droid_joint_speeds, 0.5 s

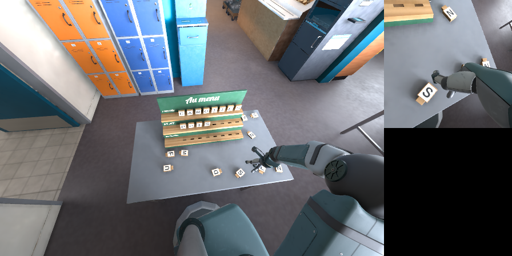R joints -42 43 112 26 26, 354 301 59, -58 -16 -80, 77 21 -60, 0, tips 63 57 104, 21 42 64, 5 41 112. Torso joints 710. Base. Head 70 58. Camera -36 238 828, 18 50 -84, 94 -34 0

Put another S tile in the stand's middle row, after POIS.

[-0.11, 0.03, 0.20, -0.23, 0.14, 1.00, 0.002, -0.002, 0.000, 0.000, 0.000, 0.000, 0.000, 0.000, 0.000, 0.000, 0.000, 0.000, 0.000, 0.00, 0.00]
